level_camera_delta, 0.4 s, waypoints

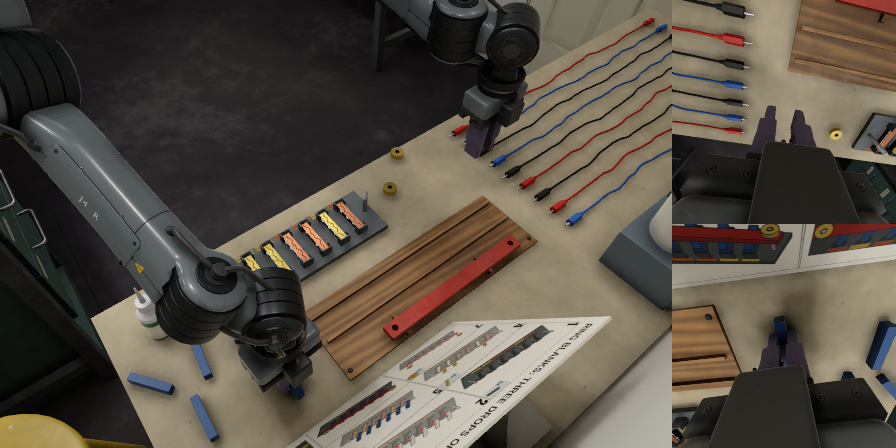R -70 693 253, 0 100 -1, -76 0 -65, 11. L 248 605 630, 0 100 0, -80 0 -60, 22. Base. Camera 710, 0 80 60, 100 0 0

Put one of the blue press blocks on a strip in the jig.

R502469513500500500489 L500500500 B500500500
